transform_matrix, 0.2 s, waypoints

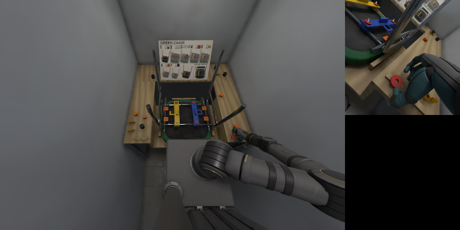R 238 -257 161, -2 15 -99, 99 14 0, 25, tips 13 13 91, 13 65 91, 5 36 62. Base. Head 0 62. Camera 3 158 913, 47 0 -88, 0 -100 0
matrix: -0.134 0.991 -0.022 0.238 0.980 0.136 0.146 -0.257 0.148 -0.002 -0.989 0.161; gripper: 0.025; thumb: 0.013 0.013 0.091; index: 0.013 0.065 0.091; middle: 0.005 0.036 0.062
base: 0.000 0.000 0.000
head: -0.002 1.082

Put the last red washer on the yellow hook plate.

matrix: -0.134 0.991 -0.022 0.238 0.980 0.136 0.145 -0.255 0.146 -0.002 -0.989 0.145; gripper: 0.023; thumb: 0.013 0.015 0.090; index: 0.013 0.062 0.091; middle: 0.005 0.036 0.061
